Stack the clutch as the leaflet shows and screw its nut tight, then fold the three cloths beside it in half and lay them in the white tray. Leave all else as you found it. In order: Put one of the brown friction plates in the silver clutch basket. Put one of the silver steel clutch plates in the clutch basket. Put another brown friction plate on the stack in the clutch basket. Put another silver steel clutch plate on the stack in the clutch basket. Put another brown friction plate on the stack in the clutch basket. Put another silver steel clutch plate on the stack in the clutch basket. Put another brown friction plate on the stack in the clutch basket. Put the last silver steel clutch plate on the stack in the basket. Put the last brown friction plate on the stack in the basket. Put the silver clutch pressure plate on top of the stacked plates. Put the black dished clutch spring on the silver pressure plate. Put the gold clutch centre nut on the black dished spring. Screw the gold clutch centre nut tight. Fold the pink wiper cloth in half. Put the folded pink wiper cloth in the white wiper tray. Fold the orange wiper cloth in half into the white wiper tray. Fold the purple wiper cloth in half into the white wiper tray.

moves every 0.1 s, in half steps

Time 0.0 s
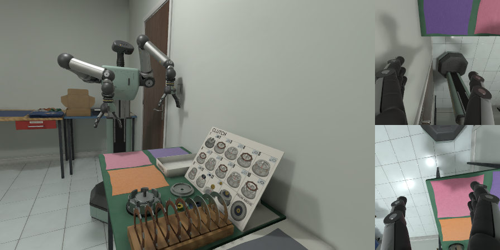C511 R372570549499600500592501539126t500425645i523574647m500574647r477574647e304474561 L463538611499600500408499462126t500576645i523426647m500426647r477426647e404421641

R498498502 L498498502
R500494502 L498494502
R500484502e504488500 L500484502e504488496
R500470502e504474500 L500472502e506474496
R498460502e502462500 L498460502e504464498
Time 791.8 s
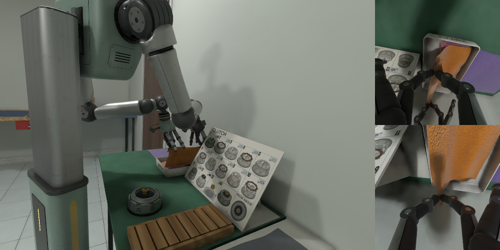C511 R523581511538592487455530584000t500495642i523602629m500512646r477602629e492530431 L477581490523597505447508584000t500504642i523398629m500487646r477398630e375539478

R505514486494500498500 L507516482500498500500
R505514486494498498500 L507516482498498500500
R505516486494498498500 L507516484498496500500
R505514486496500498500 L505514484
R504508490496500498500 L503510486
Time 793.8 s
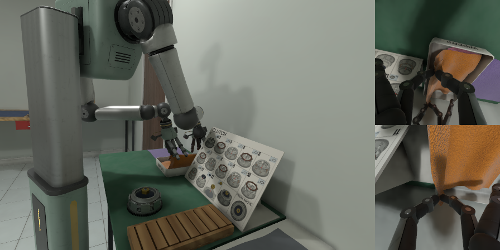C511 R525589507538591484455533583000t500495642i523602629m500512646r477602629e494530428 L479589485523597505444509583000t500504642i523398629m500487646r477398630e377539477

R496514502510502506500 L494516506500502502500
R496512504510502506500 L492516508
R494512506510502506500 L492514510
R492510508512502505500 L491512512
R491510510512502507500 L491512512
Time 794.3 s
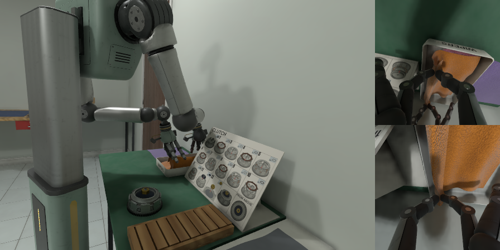C511 R524594509533594493456522587000t500495642i523602629m500512646r477602629e493531425 L478593488522597505445508583000t500504642i523398629m500487646r477398630e376539476

R492510510510500508500 L491514512
R492510510508500506500 L491512514498498502500
R492510510508502504500 L491510514
R492510510508502506500 L491510512
R492508510508500506500 L491510512
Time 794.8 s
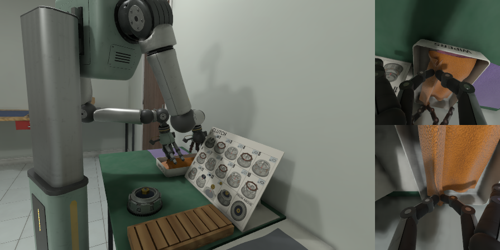C511 R522597512527596500456512589000t500495642i523602629m500512646r477602629e492532425 L476597492521598504444508583000t500504642i523398629m500487646r477398630e375539474

R492508510508500504500 L491510514500500500500
R491508510506502504500 L491510514498500500500
R491508512506502506500 L491508516
R493508512 L489508515498502502500
R491506512504502504500 L489508515
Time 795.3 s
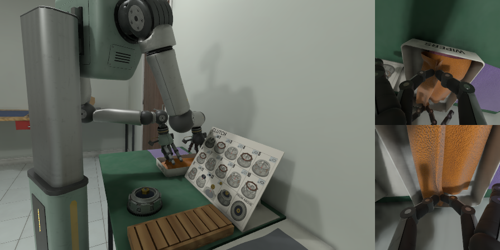C511 R521600516523597505456505590000t500495642i523602629m500512646r477602629e490532426 L473600496520598502445509583000t500504642i523398629m500487646r477398630e375539472

R491506512504502504500 L491506516500502502500
R492506510502502504500 L491506516502502502500
R493504512502502504500 L491506516502502502500
R493504512502502504500 L491506516504502504500
R491504512 L491504514504502506500
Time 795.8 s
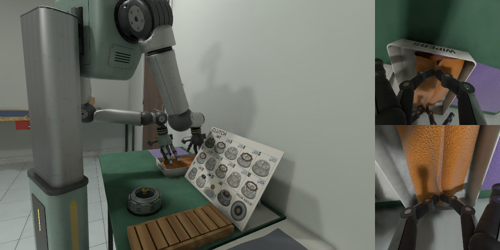C511 R519602519519598507458501591000t500495642i523602629m500512646r477602629e489531429 L471602501517598504446506584000t500504642i523398629m500487646r477398630e375539473

R491506512500502504500 L491504514504502506500
R492504508 L491502512504502504500
R496500506 L492502508
R496498502 L496500502
hold
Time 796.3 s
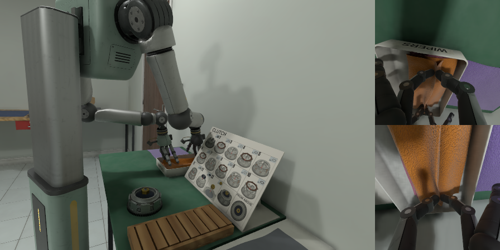C511 R517603522517598507459501591000t500495642i523602629m500512646r477602629e489531432 L470603504515599506447503585000t500504642i523398629m500487646r477398630e374539476

hold
hold
hold
R498494500502502502500 L498494500502500502500
R498488500 L498490500
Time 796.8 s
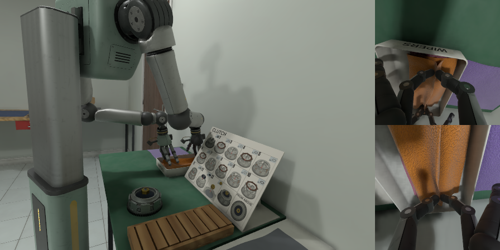C511 R517602522516598508460499591000t500495642i523602629m500512646r477602629e488531431 L470602504514599507447502585000t500504642i523398629m500487646r477398630e375539477

R498484500504500502500 L498486500504500502500
R498482500504500502500 L498484502506500502500
R496484502506500504500 L498484502506500504500
R496488502506500504500 L498488502506500504500
R496492504506500504500 L496492504506500504500
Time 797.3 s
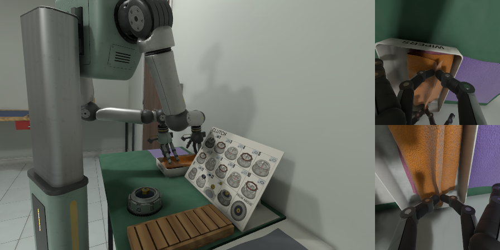C511 R517599523514598513460494591000t500495642i523602629m500512646r477602629e486532430 L469599505511599512447496585000t500504642i523398629m500487646r477398630e374539482

R494494508506500504500 L494494506506500504500
R491496512506500502500 L492496508506500504500
R491496512506500502500 L493498512508498504500
R493496512504500502500 L492498510508498504500
R492498508504500502500 L492498508
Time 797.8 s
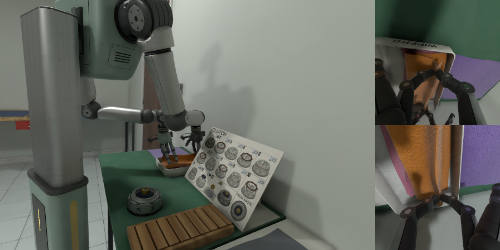C511 R515598526511598517460488591000t500495642i523602629m500512646r477602629e485532431 L468599508507598519447488584000t500504642i523398629m500487646r477398630e374538489

R496498504 L494500504502500502500
hold
L500498498
hold
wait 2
R498502498 L498500498
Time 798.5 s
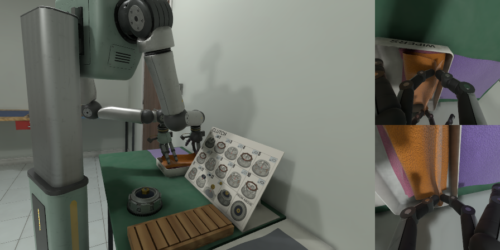C511 R515598527511598518460488591000t500495642i523602629m500512646r477602629e485532431 L467599508507598519447487584000t500504642i523398629m500487646r477398630e374538490

R496504498500498502500 L498504498
R496508498 L498508498
R496510498500500502500 L498508496
R498510496500500502500 L498508496500500502500
R498510496500498502500 L498510496
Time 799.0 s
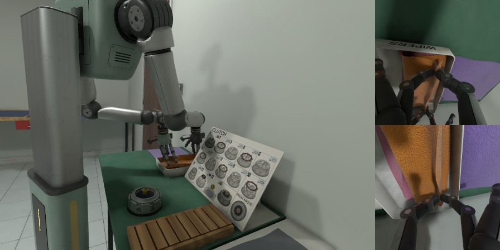C511 R514601526509598518459487590000t500495642i523602629m500512646r477602629e485532431 L467601508506598519447487584000t500504642i523398629m500487646r477398630e374538490

R500510494 L498510496498500500500
R502508494498500502500 L500508494
R502508490 L502506492498500500500
R502506490 L502506490
R502506490498500500500 L502506492498500500500
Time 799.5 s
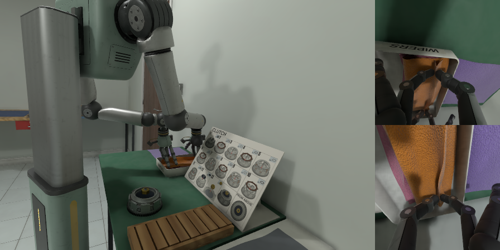C511 R515604525507598517459487590000t500495642i523602629m500512646r477602629e485532431 L468603506506598517447488584000t500504642i523398629m500487646r477398630e375538488

R502502494 L502504494
R500500498
hold
R498498498
hold
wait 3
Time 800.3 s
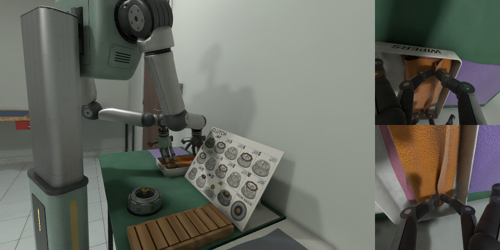C511 R515604524507598516459488590000t500495642i523602629m500512646r477602629e485532431 L468604506506598517447489584000t500504642i523398629m500487646r477398630e376538487

R498500500498500500500 L498502498498500500500
R500502498 L498504498496498500500
R500506498496500500500 L500506498496498500500
R500508498494500500500 L500508498496498500500
R498508500494500500500 L500510498494496500500
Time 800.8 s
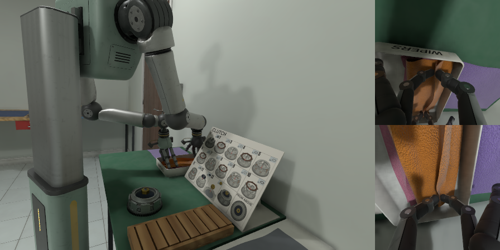C511 R516606524507599513459491591000t500495642i523602629m500512646r477602629e486531433 L468606506505599513446492583000t500504642i523398629m500487646r477398630e377539485

R500510498492500500500 L500510496494496500500
R500508498492498500500 L500510496494498500500
R500506496494498500500 L502510498494498500500
R498506498496500498500 L500506498496498500500
R498504500496500498500 L500504498498498500500
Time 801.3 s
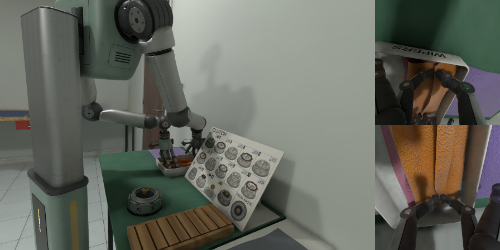C511 R516609523507599507459497591000t500495642i523602629m500512646r477602629e487529436 L469609505504600508444496582000t500504642i523398629m500487646r477398630e379539481

R498502498498500500500
hold
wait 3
L498500500
R500502498 L498502500
R500504498 L498504500
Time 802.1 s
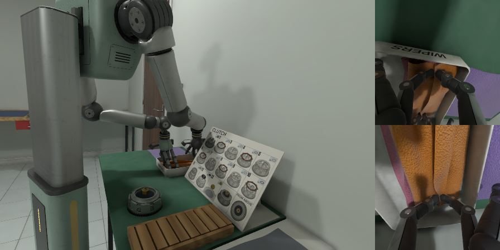C511 R516609523507600506459497591000t500495642i523602629m500512646r477602629e487529437 L469610505504600508443496582000t500504642i523398629m500487646r477398630e379539481

R498502500
L500500498
R498500498
hold
L498500500
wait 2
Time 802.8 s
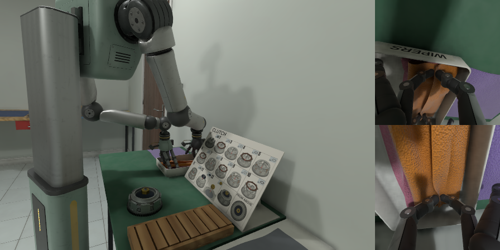C511 R516610523507600506459497591000t500495642i523602629m500512646r477602629e487529437 L469610505504600508443496582000t500504642i523398629m500487646r477398630e380539481

Lt500508502m500497499
hold
hold
Lt500507502m500495501
Lt500507501m500495501
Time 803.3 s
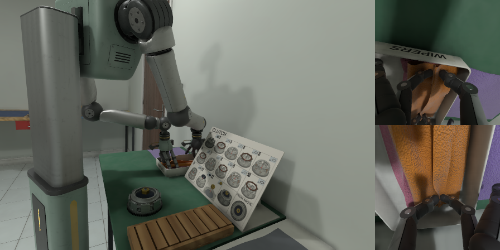C511 R516610523507600506459497591000t500495642i523602629m500512646r477602629e487529437 L469610505504600508443496582011t500512644i523398629m500483646r477398630e379539481

Lt500507501m500495501
Lt500506501m500495501
Lm500495501
Lm500495500
Lm500495500
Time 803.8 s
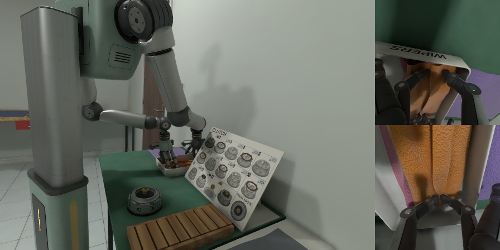C511 R516610523507600506459497591000t500495642i523602629m500512646r477602629e487529437 L469610505504600508443496582023t500519645i523398629m500477646r477398630e379539481

Lm500495500
Lm500495501
Lm500495500
Lm500495500
hold
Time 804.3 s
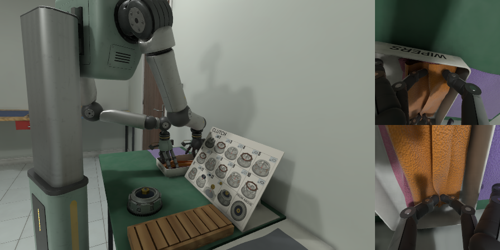C511 R516610523507600506459497591000t500495642i523602629m500512646r477602629e487529437 L469610505504600508443496582029t500519645i523398629m500472646r477398630e379539481

hold
Rt500493502m500503500
Rt500494501
hold
Rt500494500m500504500
Rt500494501m500504501
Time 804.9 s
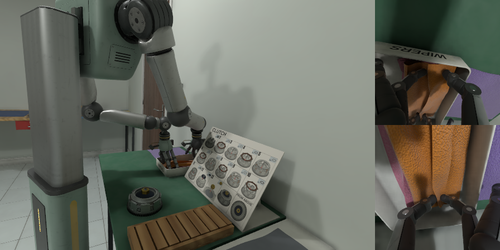C511 R516610523507600506459497591006t500489643i523602629m500513645r477602629e487529437 L469610505504600508443496582030t500519645i523398629m500470646r477398630e379539481

Rt500493501m500505501
Rt500493501m500505501
Rt500493501m500505501
Rt500493501m500505501
Rt500493501m500505501
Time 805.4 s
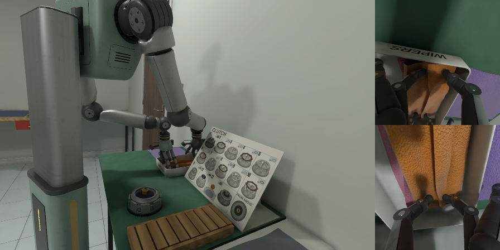C511 R516610523507600506459497591019t500481644i523602629m500518646r477602629e487529437 L469610505504600508443496582030t500519645i523398629m500470646r477398630e379539481

Rt500493501m500505501
Rt500493501m500505501
Rt500494500m500505500
Rm500505500
Rm500505500
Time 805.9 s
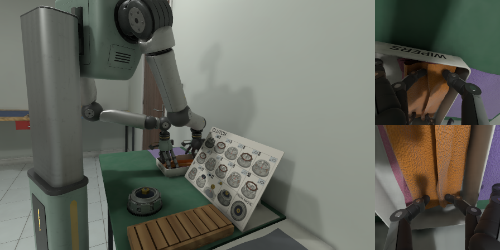C511 R516610523507600506459497591031t500475645i523602629m500523646r477602629e487529437 L469610505504600508443496582030t500519645i523398629m500470646r477398630e379539481

Rm500506501
Rm500506501
R500500498m500505501
R500500498502500500500 L498502498
R500500498502500502500m500502500
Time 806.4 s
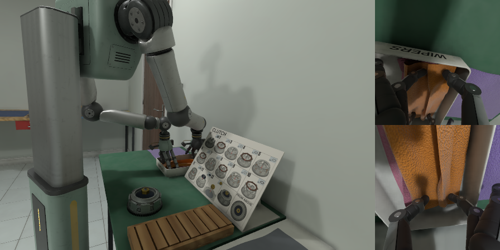C511 R516610523507600507459497591038t500474644i523602629m500530647r477602629e488529437 L469610505504600508443496582030t500519645i523398629m500470646r477398630e379539481

R498502498502500502500
hold
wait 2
Lm500493501
hold
hold
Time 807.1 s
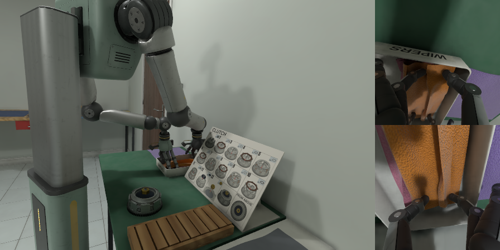C511 R516610523506600507459496591039t500474644i523602629m500530647r477602629e487529437 L469610505504600508443496582033t500519645i523398629m500468646r477398630e379539481

Lm500493501
L500502500m500493501
Lm500493501
Lm500493501
hold
Lm500493501
hold
Lm500493500
L498502498m500493500
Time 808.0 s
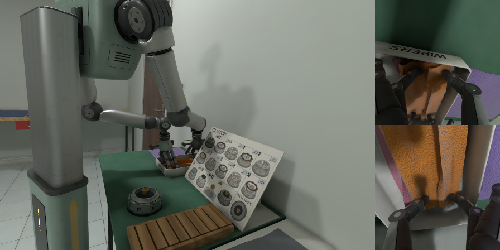C511 R516610523506600507459496591039t500474644i523602629m500530647r477602629e487529437 L469610505504600508443496582039t500519645i523398629m500462646r477398630e380539481

Rt500490501m500505500 Lm500493500
Rt500488502 Lm500493500
Rm500505500 Lm500493500
Rt500488501 Lm500493500
Rt500489501 Lm500493500
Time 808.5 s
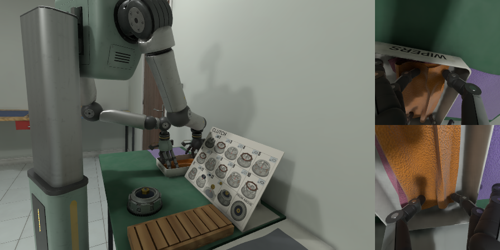C511 R516610524506600507459496591054t500464645i523602629m500535647r477602629e487529437 L469610505504600508443496582045t500519645i523398629m500456646r477398630e380539481

Rt500490500
Rt500490500
Rt500491499
hold
Rt500495500
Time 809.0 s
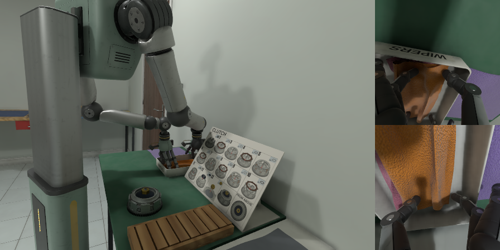C511 R516610524506600507459496591064t500454645i523602629m500536647r477602629e487529437 L469610505504600508443496582047t500519645i523398629m500454646r477398630e380539481

hold
hold
R498494496 L500494498500502500500
R498486496502502498500 L500484498500504498500
R498474498500502494500 L500474500502504496500m500497501
R498464498498502492500 L498466500502504496500
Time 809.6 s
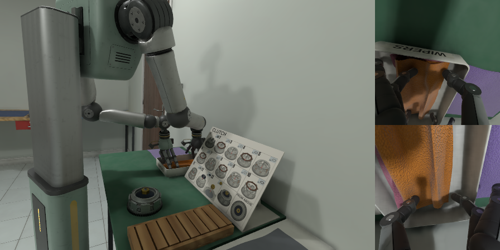C511 R516607523508599507459497591066t500452645i523602629m500536647r477602629e487530435 L469607505506600508445497584050t500519645i523398629m500451646r477398630e378539481

R496456500500502492500 L498458498500506496500m500498500
R496470498 L498470500500504496500m500499500
R498488498
hold
L500498500
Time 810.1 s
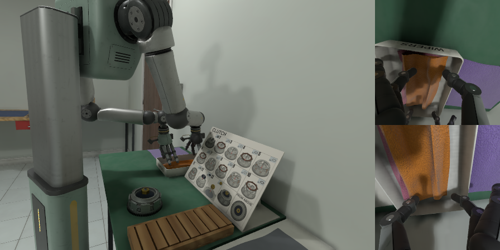C511 R516601523512599507460499592066t500452645i523602629m500536647r477602629e486531434 L469602505509599507447498585052t500519645i523398629m500449647r477398630e376539480

R498490500500500498500 L498490500500502498500
R496476502500500496500 L498478500500502496500
R494460506498498494500 L498462500500504496500
R494446510498496492500 L498448502500504494500
R497440514498496490500 L498442504500504492500
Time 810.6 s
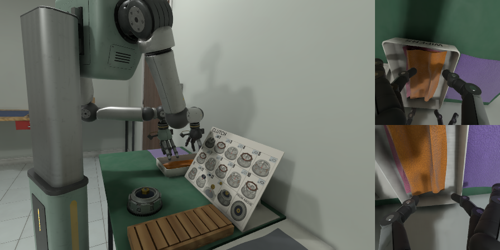C511 R515593525516599506459501591066t500452645i523602629m500536647r477602629e486530435 L469594506513599507450500586052t500519645i523398629m500449647r477398630e375539479

R495440512498496490500 L500442504498506492500
R495440514498496490500 L502440504498506492500
R497440512498496490500 L500442502500504492500
R496448510498496492500 L500450502500504494500
R494462508498496494500 L500462502500502496500
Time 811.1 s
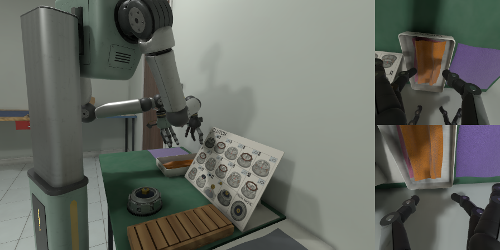C511 R515578528525597505456507589066t500452645i523602629m500536647r477602629e486529438 L470579507520598505454505589052t500519645i523398629m500449647r477398630e375539474

R496476504 L500476500
hold
R500498498
hold
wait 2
Lt500506500m500507500
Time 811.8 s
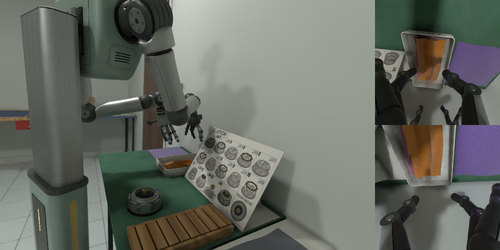C511 R514575529526596504455508589066t500452645i523602629m500536647r477602629e486528439 L470576507521598505454505589052t500519645i523398629m500449647r477398630e376539474

hold
Lt500506500
Lt500506500m500505501
Lt500507500m500504501
Lt500507500m500504501
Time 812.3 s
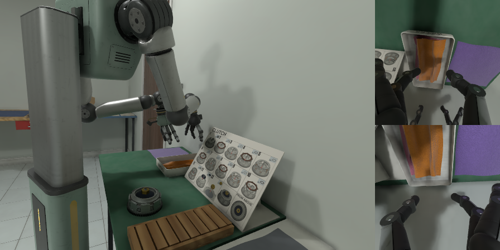C511 R514575529526597504455508589066t500452645i523602629m500536647r477602629e486528439 L470576507521598505454505589052t500528645i523398629m500458647r477398630e376539474

Lt500506500m500505501
Lm500505501
Lm500505500
Lm500506500
Lm500506500
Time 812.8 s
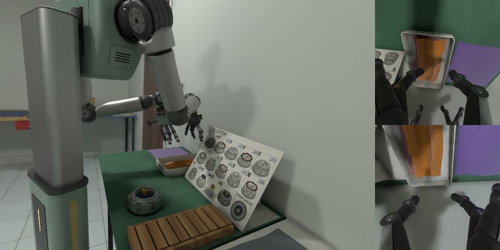C511 R514575529526597504455508589066t500452645i523602629m500536647r477602629e486528439 L470576507521598505454505589050t500533645i523398629m500465648r477398630e376539474

Lm500505500
Rt500510500m500495500 Lm500505500
Rt500512499m500497501 Lm500505500
Lm500505500
Rt500509500m500497501 Lm500505500
